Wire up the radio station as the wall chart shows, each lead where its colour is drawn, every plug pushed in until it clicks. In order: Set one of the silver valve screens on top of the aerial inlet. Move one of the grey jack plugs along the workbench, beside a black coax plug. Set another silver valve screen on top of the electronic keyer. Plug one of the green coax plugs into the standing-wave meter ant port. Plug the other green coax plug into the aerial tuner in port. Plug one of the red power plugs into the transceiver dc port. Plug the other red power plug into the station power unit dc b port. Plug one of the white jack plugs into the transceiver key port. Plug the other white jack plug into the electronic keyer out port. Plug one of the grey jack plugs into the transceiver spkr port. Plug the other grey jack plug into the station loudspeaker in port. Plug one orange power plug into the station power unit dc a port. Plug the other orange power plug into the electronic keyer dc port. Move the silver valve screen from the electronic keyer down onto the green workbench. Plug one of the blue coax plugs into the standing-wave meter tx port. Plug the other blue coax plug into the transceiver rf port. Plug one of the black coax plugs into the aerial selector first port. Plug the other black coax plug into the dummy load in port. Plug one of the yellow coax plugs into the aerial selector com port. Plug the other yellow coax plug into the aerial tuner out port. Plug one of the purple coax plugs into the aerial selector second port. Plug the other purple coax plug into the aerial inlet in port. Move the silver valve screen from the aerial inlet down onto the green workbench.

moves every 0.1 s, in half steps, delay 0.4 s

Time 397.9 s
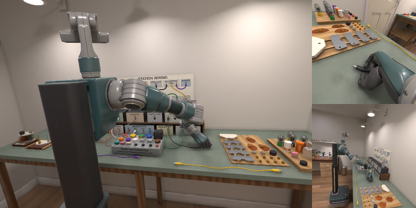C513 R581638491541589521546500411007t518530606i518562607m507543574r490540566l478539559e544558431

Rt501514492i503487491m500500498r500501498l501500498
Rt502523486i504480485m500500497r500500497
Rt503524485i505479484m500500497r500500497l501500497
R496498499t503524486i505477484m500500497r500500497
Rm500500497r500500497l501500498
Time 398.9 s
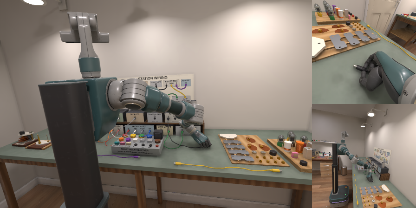C513 R581638491541589521546500411001t518535605i519558607m507543568r490540561l479540555e544558431

R496420499505488504500t503518489i504481487m500500497r500501498l500501498
R496404499505484504500t502514493i503484491m500500497r499501498l500501498
R494396500506480506500t501510495i502488493m500501498
R490392503506480506500t502513493i503485491m500502499r499501499l500501499e534444459
R490390505506480506500t502516491i504483488r500502500
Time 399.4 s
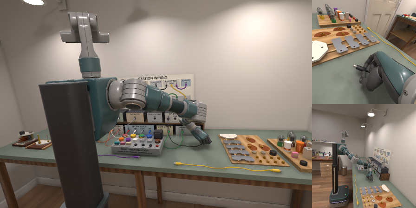C513 R581628491539589524549502413001t518535605i519558608m507544564r491541557l479541552e549553426

R487390506506480506500t502515491i504483489
R485390505506478506500t502516491m500500501
R485396507504480506500t501512494i503487492r500501499
R485408507504482506500t501510495i503488493
R485426507502486505500
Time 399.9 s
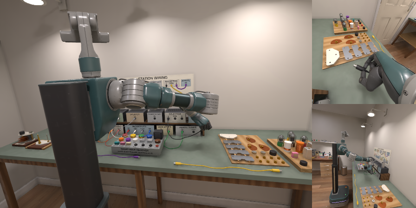C513 R579603492530589534562509422002t518535606i518558608m507545562r490543556l478542550e556543417

R487442506503488503500
R490460505
R494480500502496501500
hold
R499500497500500500500
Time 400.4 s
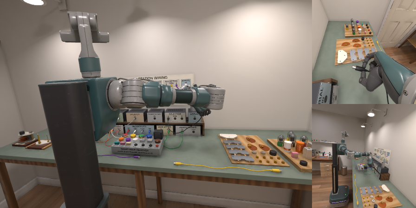C513 R576580494520589541573515433002t518534606i524557608m507545562r490544555l478542550e560534411

R498500499t503511494i497488492r500500501
hold
R496498499
Rt503511494i503489493
B500501500
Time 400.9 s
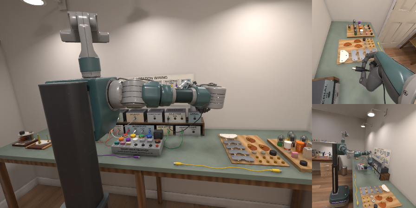C513 R575576495518589542575516435002t517534606i524557608m507545562r490544555l478542550e560533410

B500508500
Ri497487491 B499522500
B498538500
B497551500
Ri501488493 B496560500
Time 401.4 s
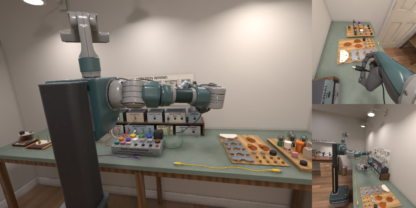C513 R575577495518589542575516435002t519534606i525557608m507545562r490544556l478542550e560533410

B496563500
B497560500
B497552500
B498541500
B498527500
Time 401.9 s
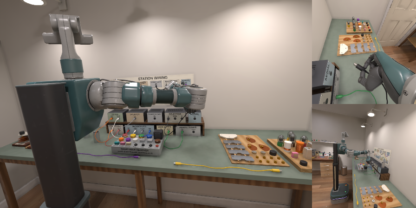C513 R552576498518589542575515435003t520534606i519557608m507545562r490544556l478542550e541533413

B499511500
hold
hold
hold
hold
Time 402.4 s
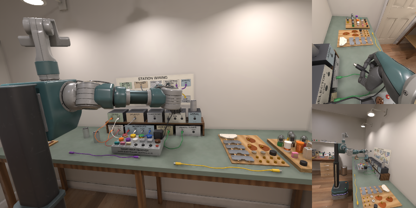C513 R530576501518589542575515435003t520534606i520557608m507545562r490544556l478542550e516533416

hold
hold
hold
hold
hold
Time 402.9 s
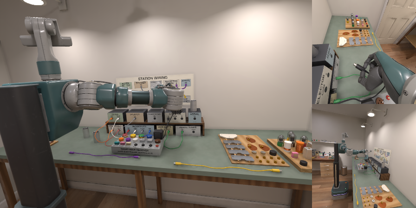C513 R531577501518589542574516435003t520534606i520557608m507545562r490544556l478542550e516533416

hold
R478500503502496501500
R457504508501492503500
R435508515502486505500
R423510520504484506500
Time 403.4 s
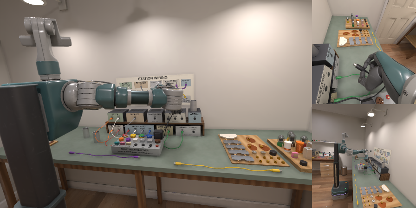C513 R531577501518589542575516435003t520534606i520558608m507545562r490544556l478542550e516533416

R412510522504482506500
R405512524504480508500
R401514529503478510500e489510532
R403518534503478510500
R413524543504478508500
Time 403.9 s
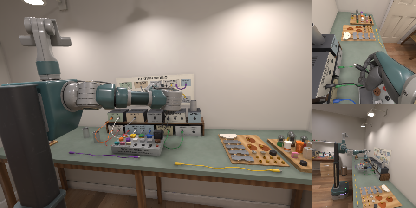C513 R517578504511588545580520443003t520534606i520558608m507545562r490544556l478542550e515535418

R423536551502478507500
R443550558501478509500
R461560563501478509500
R482560557502482507500t500513494i502487492
R493554549502484505500t500515492i502485490
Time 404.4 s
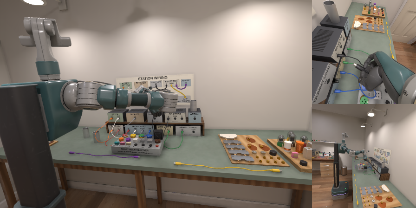C513 R493584514496587548587527460003t520534606i520557608m507545562r490544556l478542550e511539427

R502544537502488505500t501518490i504483489e488510515
R503534527t501520488i504481487
R502516513502498501500t502522486i505479484
hold
Rt501517490i504482488m500500499r499500499
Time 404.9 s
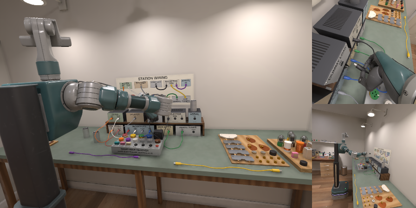C513 R486598528482586547591533475002t520534606i518557607m507545562r490544556l478542550e505546436

R499498497t501513494i503486492m500501498r499501498l500501499
Rt500510495i502488493m500500499r500500499
Rl500500501
R499498502498492499500m500499501
R502500507496478501500
